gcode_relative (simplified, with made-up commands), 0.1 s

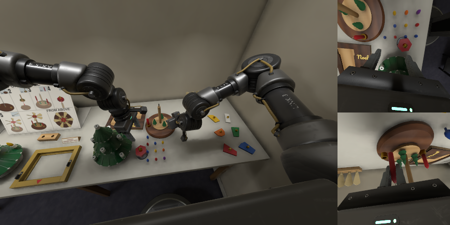R 532 -88 96, 66 25 -71, -36 93 0, 13. L 445 102 149, -1 -15 -99, -96 29 -3, 68. Base. Camera 128 -11 607, 67 -10 -74, -15 -99 0

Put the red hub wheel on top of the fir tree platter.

T1 G91 G1 X0.0 Y0.0 Z0.0 A0.0 B0.0 C0.0 S0.4
T2 G91 G1 X-9.0 Y3.0 Z-13.6 A2.0 B-0.3 C-2.7 S67.8
